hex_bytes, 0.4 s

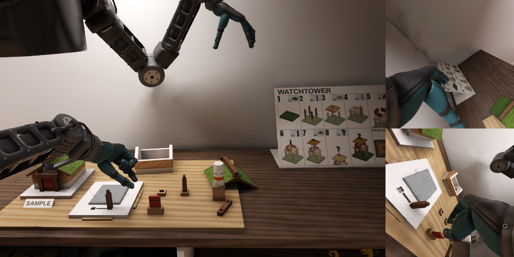R -174 348 699, 62 79 -4, 7 -1 100, 8, tips 15 30 124, 15 63 125, 7 44 73, -10 40 66. L 134 24 1019, 0 100 0, -100 0 5, 96, tips 15 12 123, 21 -106 124, 4 -106 125, -13 -107 122. Base. Camera 456, -1 29 96, 100 4 0

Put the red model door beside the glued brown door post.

7A57F9A9F7FD7FF7F1E178027E980C7FE82780E800800800800800800800800800800800800000800800800800800800800800800800800800800800800
